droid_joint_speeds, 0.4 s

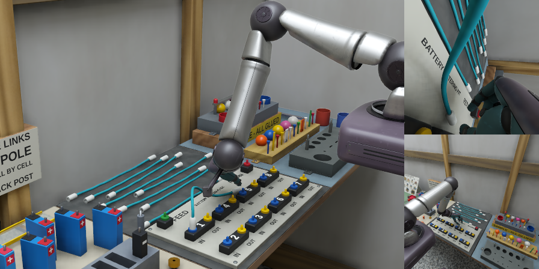R joints 2 80 28 99 67 -80 -76, 489 -14 56, -18 -70 -69, 97 -25 0, 12, tips 15 28 124, 15 66 125, 7 43 74, -10 40 66, -21 39 60. Torso joints 892. Base. Camera -197 1218 714, 51 -79 -35, -83 -55 3

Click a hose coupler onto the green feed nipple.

[0.11, 0.07, 0.04, -0.12, 0.06, 0.27, -0.26, 0.87, 0.000, 0.000, 0.000, 0.000, 0.000, 0.000, 0.000, 0.000, 0.000, 0.000, 0.000, 0.000, 0.000, 0.000, 0.000, -0.001, 0.000, 0.000, 0.000]
